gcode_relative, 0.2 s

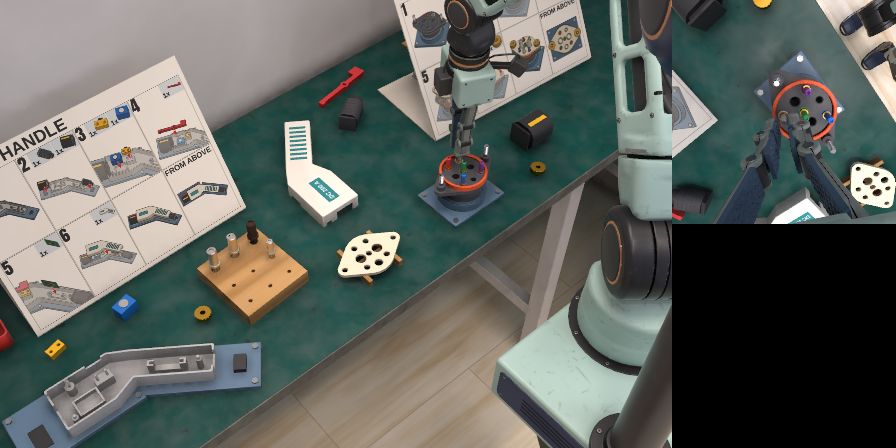R 493 -162 113, 0 0 -100, -91 41 0, 12. Base. Camera -213 609 1116, 53 -37 -76, -62 -79 -4

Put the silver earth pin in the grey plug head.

G91 G1 X3.6 Y15.3 Z17.5 A0.0 B-0.1 C-4.5 S15.5
